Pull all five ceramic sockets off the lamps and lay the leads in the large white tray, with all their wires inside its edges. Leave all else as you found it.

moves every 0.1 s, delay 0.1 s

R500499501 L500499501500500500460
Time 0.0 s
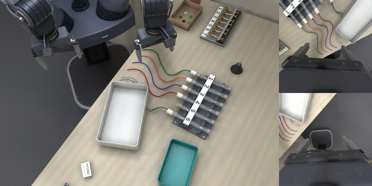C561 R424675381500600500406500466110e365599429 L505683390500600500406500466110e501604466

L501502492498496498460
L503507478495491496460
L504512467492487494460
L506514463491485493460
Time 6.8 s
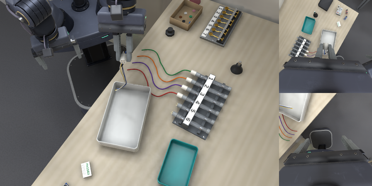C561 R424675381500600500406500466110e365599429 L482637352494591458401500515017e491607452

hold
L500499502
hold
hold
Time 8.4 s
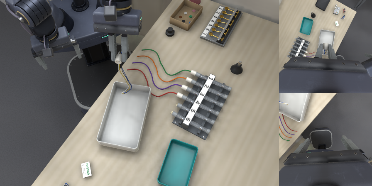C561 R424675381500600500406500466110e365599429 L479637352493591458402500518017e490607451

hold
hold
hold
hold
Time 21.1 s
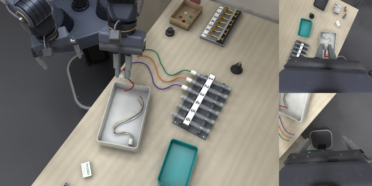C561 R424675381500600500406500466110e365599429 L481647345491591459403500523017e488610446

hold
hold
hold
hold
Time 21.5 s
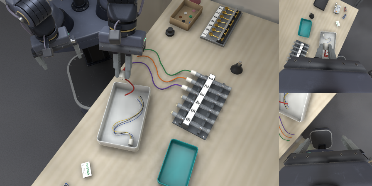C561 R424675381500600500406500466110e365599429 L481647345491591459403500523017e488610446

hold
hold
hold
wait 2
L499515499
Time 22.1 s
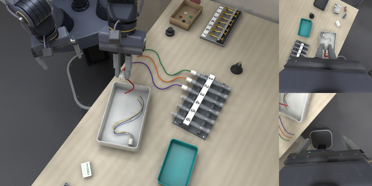C561 R424675381500600500406500466110e365599429 L481647345491591459403500523017e488610446

L497531497
L496542494
L494544491
L492547488
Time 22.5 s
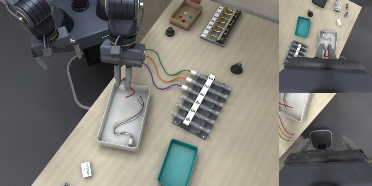C561 R424675381500600500406500466110e365599429 L480660343491591459403500522017e489611446

L490546485499500500500
L489544483
L487544481
L488543481
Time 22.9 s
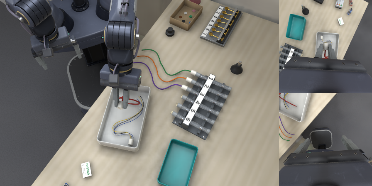C561 R424675381500600500406500466110e365599429 L476679336491591459403500523017e488616439

L489545482
L491544485
L492547487
L494546490
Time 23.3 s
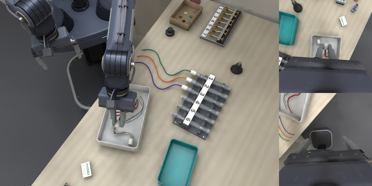C561 R424675381500600500406500466110e364599429 L471699329491591459403500522017e485625430

L495547492
L497541495
L499535497
L500523498
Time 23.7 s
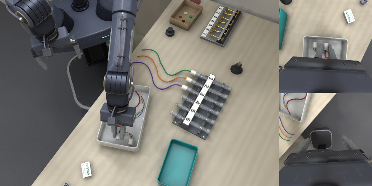C561 R424675381500600500406500466110e364599429 L469717325491591459403500522017e483635423

L500515499500500500510
L500506500
hold
hold
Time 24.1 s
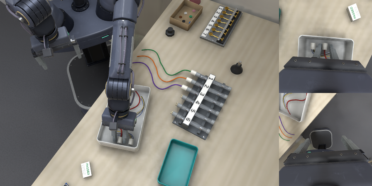C561 R424675381500600500406500466110e364599429 L469723325491591459403500522027e483639421

hold
hold
hold
hold
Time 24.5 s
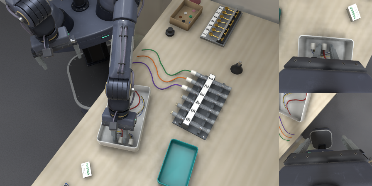C561 R424675381500600500406500466110e364599429 L469723325491591459403500522027e483639421

hold
hold
hold
L501485503500494500500
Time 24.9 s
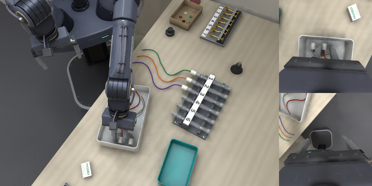C561 R424675381500600500406500466110e364599429 L469723325491591459403500522027e483639421

L502471505500489500503
L505461508499485500500
L512462513500483500500
L522470520500482500500
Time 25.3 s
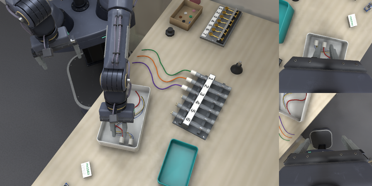C561 R424675381500600500406500466110e364599429 L471712327498590457400500506029e480632424

L531481527500481500500
L536492531500482500500
L538497532500482500500
L538499532500482500500
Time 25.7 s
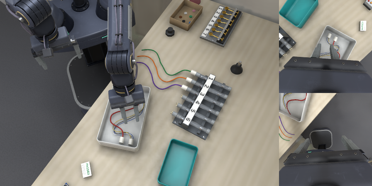C561 R424675381500600500406500466110e365599429 L484705338509590458402500480030e480620433

L537500532501481500500
L537500532501481500500
L538500532500482500500
L538499532500482500500
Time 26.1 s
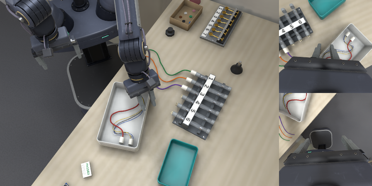C561 R424675381500600500406500466110e365599429 L499705351519591462411500454030e480614440

L537500532500482500500
L537500533501482500500
L538500533501481500500
L537503532500481500500
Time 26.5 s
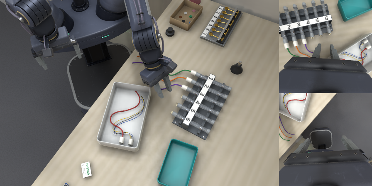C561 R424675381500600500406500466110e365599429 L517705366529591470428500431030e481609447

L536507530500482500500
L532515525500485499500
L526521517500488499500
L515525508500493500500
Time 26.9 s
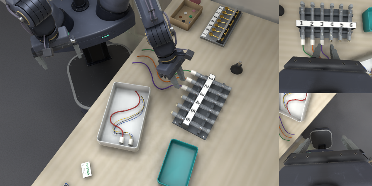C561 R424675381500600500406500466110e365599429 L530711376535591476445500417030e482610445

L508524502
L504520499
L502514499
L501506499
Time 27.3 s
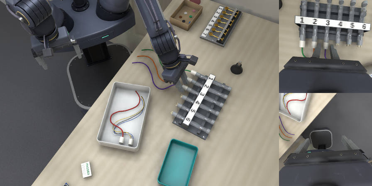C561 R424675381500600500406500466110e365599429 L532719376536591477447500415030e483613441

L500502500
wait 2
L499499501
hold
L500499501500500500470
L500499501
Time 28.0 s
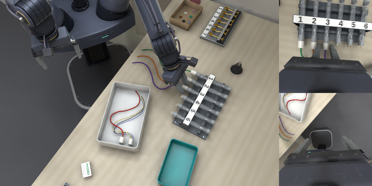C561 R424675381500600500406500466110e365599429 L532720375536591477447500415030e483614440

hold
hold
hold
hold
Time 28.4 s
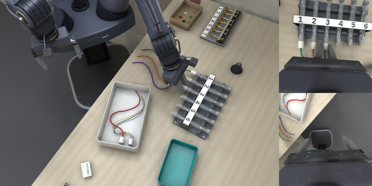C561 R424675381500600500406500466110e365599429 L532720375536591477447500415017e483614440

L498499502
L495499504
L491499507
L486499510
L482496512501501500500
L482490510500505500500
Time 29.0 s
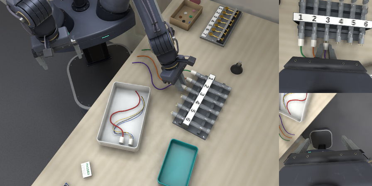C561 R424675381500600500406500466110e364599429 L529720378536591477447500415017e480612442

L482480509500509500500
L482467509500513500500
L482457508501515500500
L481451507501516500500
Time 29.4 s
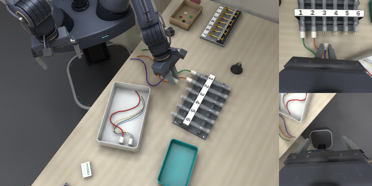C561 R424675381500600500406500466110e365599429 L523713381533590473437500422017e479606450

L481449507500517500500
L481449507500517500500
L481450507500517501500
L481450506500517500500
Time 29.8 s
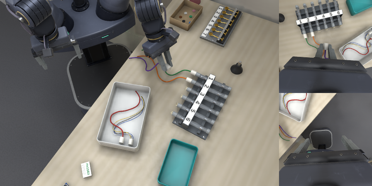C561 R424675381500600500406500466110e365599429 L515692383526590466420500439017e484598469

L480449504500517500500
L478449499500517500500
L477453493501516500500
L474455485500517500500
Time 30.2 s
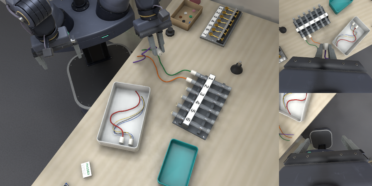C561 R424675381500600500406500466110e365599429 L505669384515590460407500464017e489595483

L473460477500517500500
L472465469500517500500
L472473462500517500500
L473480458500517500500
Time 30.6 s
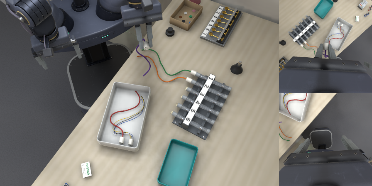C561 R424675381500600500406500466110e365599429 L496654376507591459401500484017e488596478

L476486457499516500500
L478490458499515500500
L482495464499513501500
L486498470499511501500
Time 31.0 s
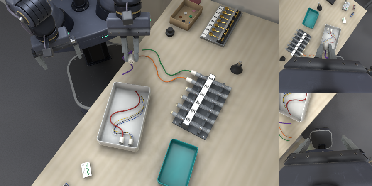C561 R424675381500600500406500466110e365599429 L486648358497591458400500507017e484601460

L489498476499509500500
L492499482500506500500
L495499489500504500500
hold
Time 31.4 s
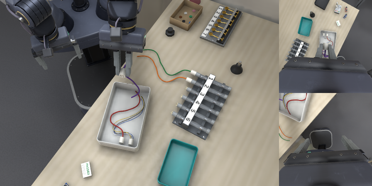C561 R424675381500600500406500466110e365599429 L481648346491591459402500521017e483609447

hold
hold
hold
L500500501
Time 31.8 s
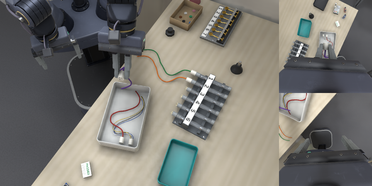C561 R424675381500600500406500466110e365599429 L480647345490591459402500522017e483609447

hold
hold
hold
hold
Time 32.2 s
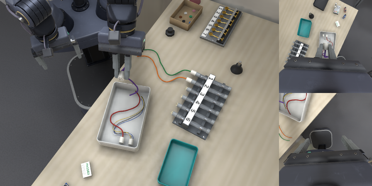C561 R424675381500600500406500466110e365599429 L480648345490591459402500522017e483609447

hold
hold
hold
hold
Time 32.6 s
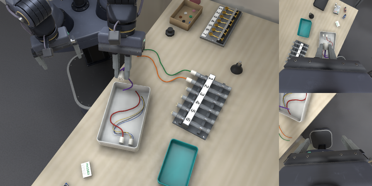C561 R424675381500600500406500466110e365599429 L480648345490591459402500522017e483609447

hold
hold
hold
hold
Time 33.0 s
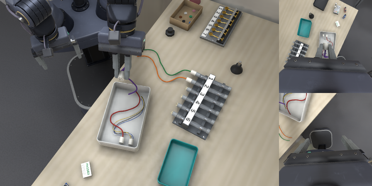C561 R424675381500600500406500466110e365599429 L480648345490591459402500522017e483609447

hold
hold
hold
hold
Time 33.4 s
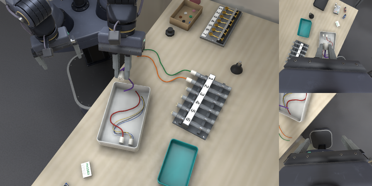C561 R424675381500600500406500466110e365599429 L480648345490591459402500522017e483609447

hold
hold
hold
hold
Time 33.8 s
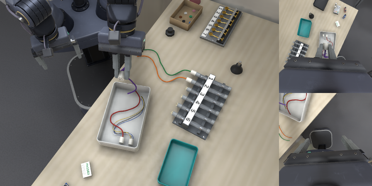C561 R424675381500600500406500466110e365599429 L480648345490591459402500522017e483609447

hold
hold
hold
hold
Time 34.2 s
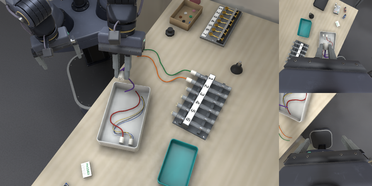C561 R424675381500600500406500466110e365599429 L480648345490591459402500522017e483609447

hold
hold
hold
L499514499
L497531497
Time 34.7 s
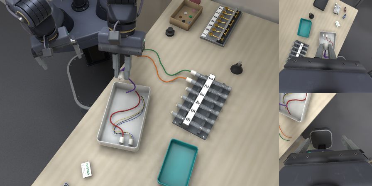C561 R424675381500600500406500466110e365599429 L480648345490591459402500522017e483609447

L494542494
L491545492
L486546489
L483545487
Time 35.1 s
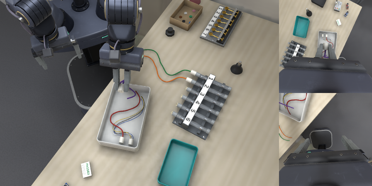C561 R424675381500600500406500466110e365599429 L477666342490591459402500522017e482611444

L480543486
L478542484
L478541484499500500500
L480543485
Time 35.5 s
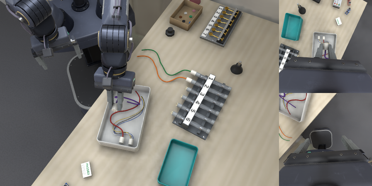C561 R424675381500600500406500466110e365599429 L470682336490591459402500522017e479616438

L483546487
L487546489
L490548491
L493547492
